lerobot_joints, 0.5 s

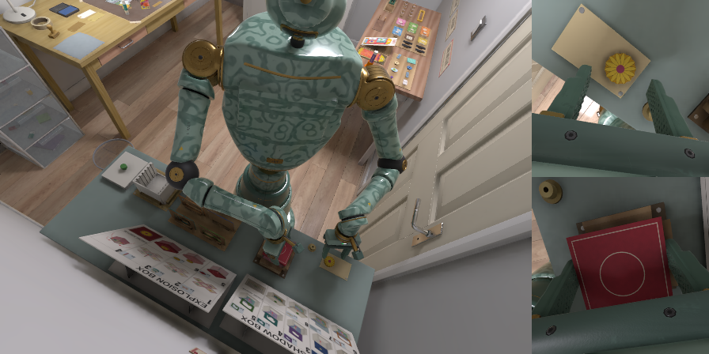R joints 59 11 -84 86 -148 80 -16, 423 59 87, 10 30 -95, 93 -37 -2, 87. L joints 15 38 -35 111 56 -99 -106, 417 253 61, 31 2 -95, 6 -100 0, 60. Torso joints 417. Base. Camera 665 -71 963, -51 5 -86, -7 99 10
{"right_j1.pos": 58.9, "right_j2.pos": 10.8, "right_j3.pos": -84.2, "right_j4.pos": 85.6, "right_j5.pos": -147.9, "right_j6.pos": 80.4, "right_j7.pos": -16.3, "right_grip.pos": 79, "left_j1.pos": 15.4, "left_j2.pos": 38.3, "left_j3.pos": -35.0, "left_j4.pos": 110.9, "left_j5.pos": 56.0, "left_j6.pos": -99.2, "left_j7.pos": -106.0, "left_grip.pos": 55, "t1.pos": 416.5, "forward.pos": 0.0, "left.pos": 0.0, "turn_left.pos": 0.0}

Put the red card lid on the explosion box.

{"right_j1.pos": 58.2, "right_j2.pos": 10.8, "right_j3.pos": -86.5, "right_j4.pos": 84.5, "right_j5.pos": -148.3, "right_j6.pos": 75.9, "right_j7.pos": -14.0, "right_grip.pos": 77, "left_j1.pos": 15.5, "left_j2.pos": 38.3, "left_j3.pos": -35.0, "left_j4.pos": 110.6, "left_j5.pos": 55.9, "left_j6.pos": -98.9, "left_j7.pos": -106.2, "left_grip.pos": 55, "t1.pos": 417.3, "forward.pos": 0.0, "left.pos": 0.0, "turn_left.pos": 0.0}
